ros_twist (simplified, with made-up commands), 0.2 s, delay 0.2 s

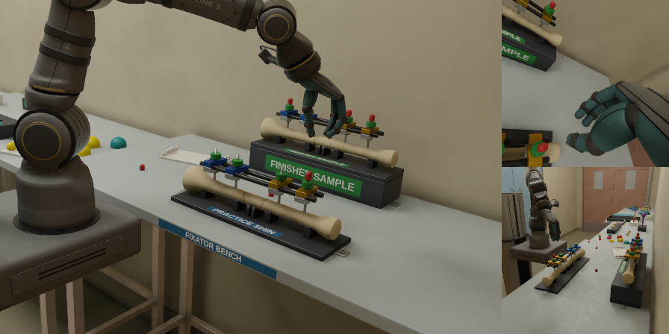R 386 -341 217, 1 0 -100, 81 -59 0, 20, tips 13 23 105, 20 56 105, 5 55 105. Base. Camera -392 -775 423, 76 57 -31, 62 -78 7

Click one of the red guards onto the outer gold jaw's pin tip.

twist: {linear: {x: 0.005, y: -0.008, z: -0.152}, angular: {x: 0.01, y: 0.04, z: 0.00}}
gripper: {position: 0.020}
thumb: {thumb_x: 0.000, thumb_y: 0.000, thumb_z: 0.000}
index: {index_x: 0.000, index_y: 0.000, index_z: 0.000}
middle: {middle_x: 0.000, middle_y: 0.000, middle_z: 0.000}
cmd_vel: {linear: {x: 0.000, y: 0.000}, angular: {z: 0.00}}
